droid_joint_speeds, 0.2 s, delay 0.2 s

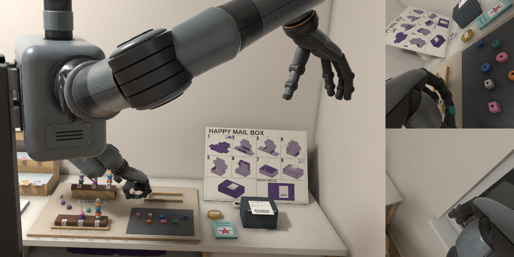R joints 7 106 18 101 -80 75 -162, 498 -346 607, 0 0 -100, 100 0 0, 96, tips 17 -13 122, 29 106 123, 6 107 125, -18 107 121. L joints -28 56 -30 105 -25 -34 75, 361 388 62, 5 19 -98, -99 -8 -7, 1, tips 17 -32 107, 25 -57 109, 6 -44 66, -13 -41 59. Torso joints 832. Base. Camera -92 -1062 782, 40 87 -28, 91 -40 5

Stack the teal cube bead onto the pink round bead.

[0.00, -0.03, 0.02, 0.01, -0.03, 0.02, 0.00, 0.00, 0.000, 0.000, 0.000, 0.000, 0.000, 0.000, 0.000, 0.000, 0.000, 0.000, 0.000, 0.000, -0.34, -0.22, 0.09, 0.42, -0.09, -0.70, 0.23, 1.00, 0.000, 0.000, 0.000, 0.000, 0.000, 0.000, 0.000, 0.000, 0.000, -0.001, -0.004, -0.005, 0.003, 0.000, 0.000, 0.00]
